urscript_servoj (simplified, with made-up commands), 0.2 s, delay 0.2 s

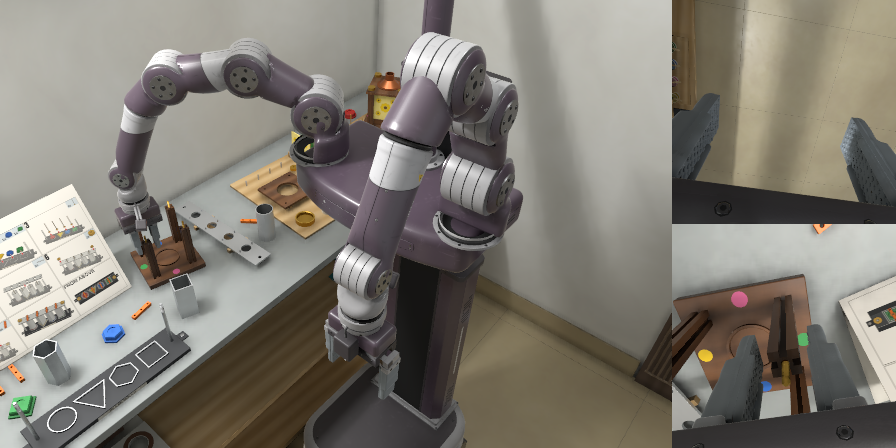R joints 50 58 27 70 1 24 54, 348 -525 127, 0 0 -100, 97 -24 0, 36. L joints 4 14 24 112 0 29 -3, 388 208 332, 0 0 -100, 0 100 0, 94. Torso joints 897. Base. Camera 817 556 1108, -56 -52 -65, -67 74 -1
right: servoj([0.8653, 1.0136, 0.4690, 1.2294, 0.0121, 0.4268, 0.9349])
right: rq_move(157)
left: servoj([0.0618, 0.2510, 0.4247, 1.9597, -0.0019, 0.5066, -0.0603])
left: rq_move(0)
set_torso([0.897])
set_base([0.000, 0.000, 0.0000])

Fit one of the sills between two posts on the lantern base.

right: servoj([0.8644, 0.9520, 0.4727, 1.2723, 0.0106, 0.4408, 0.9372])
left: servoj([0.0630, 0.2508, 0.4250, 1.9603, -0.0014, 0.5057, -0.0618])
set_base([0.000, 0.000, -0.0001])
